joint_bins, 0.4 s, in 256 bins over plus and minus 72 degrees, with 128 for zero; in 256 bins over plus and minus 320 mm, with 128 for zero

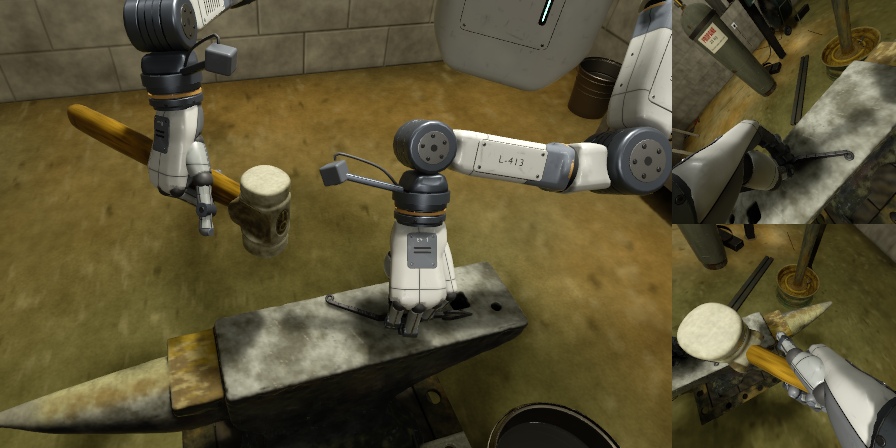R joints 55 48 -49 80 74 -80 36, 497 -222 103, -38 37 -85, 90 -8 -43, 0, tips 64 97 78, 21 32 76, 5 29 63, -11 29 57, -27 33 62. L joints 44 8 -60 84 8 -98 83, 482 24 15, -8 -4 -100, -86 -51 8, 1, tips 15 -40 124, 23 -56 125, 6 -56 125, -10 -40 60, -21 -39 54. Torso joints 483. Camera 850 93 539, -64 -29 -71, -47 88 6

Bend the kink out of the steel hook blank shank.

128 128 128 128 128 128 128 0 128 128 128 128 128 128 128 128 128 128 128 128 128 128 128 127 129 124 133 121 126 132 0 128 128 128 128 128 128 128 128 128 128 128 127 128 128 127 128
